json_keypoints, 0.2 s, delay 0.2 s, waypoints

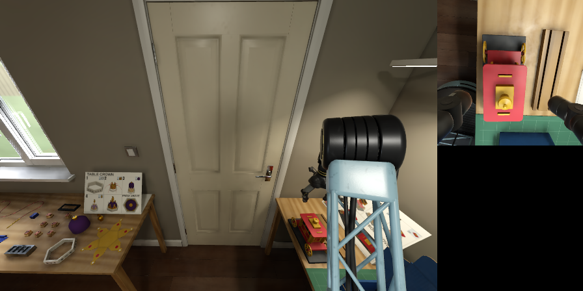R 737 -154 288, 3 -7 -100, 28 -96 8, 89, tips 0 -57 176, 30 125 157, 0 55 178, -30 123 159. Base. Camera 28 227 940, 85 23 -47, 25 -97 0
{"arm": {"points": [733.7, -145.9, 407.8, 722.3, -102.0, 284.0, 752.6, -206.6, 292.3], "thumb": [0.0, -57.2, 175.9], "index": [30.3, 124.8, 156.7], "middle": [0.0, 55.3, 178.0], "ring": [-30.3, 123.1, 158.5]}, "base": [0.0, 0.0, 0.000]}

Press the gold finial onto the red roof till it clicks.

{"done": true}
